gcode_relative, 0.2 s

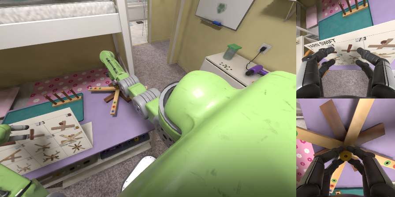R 685 -362 101, 0 0 -100, -89 46 0, 3, tips 18 -10 145, 18 9 147, -18 12 146, -18 -10 147. L 600 193 295, 57 0 -82, -54 -75 -38, 56, tips 18 36 146, 18 -36 146, -18 -36 146, -18 36 146. Base. Head -50 52. Camera 83 -59 703, 39 -47 -79, -77 -64 0

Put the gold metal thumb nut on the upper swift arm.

T1 G91 G1 X-2.5 Y0.3 Z-5.1 A-0.3 B-0.2 C0.5 S0.0
T1 M100 (middle) 0.0 -0.9 -0.4
T2 G91 G1 X0.0 Y0.0 Z0.0 A0.0 B0.0 C0.0 S55.8
